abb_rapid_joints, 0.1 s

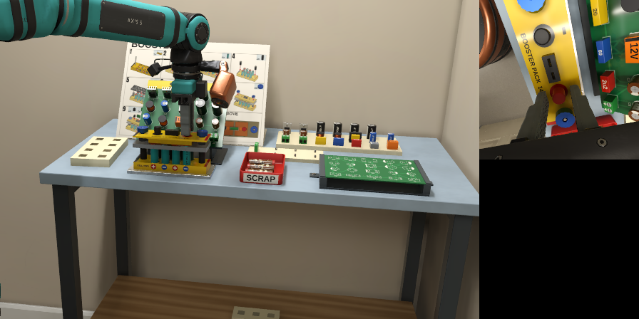R joints 29 -2 102 0 79 62, 565 -283 959, 1 -1 -100, 100 -3 1, 30. Camera -696 -525 1312, 94 9 -32, 10 -99 3
MoveAbsJ [29.3,-1.9,101.9,-0.1,79.2,62.4], vmax, fine, tool0;
g_MoveTo 29.7;

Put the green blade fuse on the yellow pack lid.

MoveAbsJ [29.4,-2.0,100.8,-0.1,80.5,62.0], vmax, fine, tool0;
